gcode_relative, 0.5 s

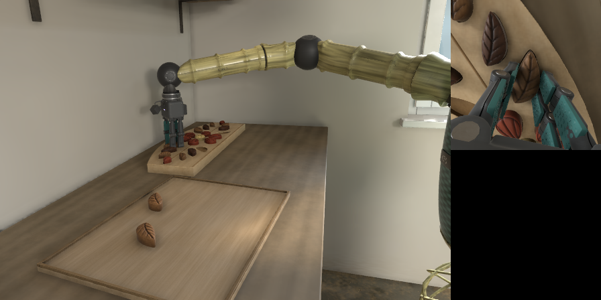R 949 -317 47, 0 1 -100, 71 -70 -1, 31. Base. Camera 465 766 362, 25 -92 -29, -97 -26 -2

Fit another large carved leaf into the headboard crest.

G91 G1 X-0.1 Y0.6 Z0.7 A0.0 B0.0 C0.0 S45.9
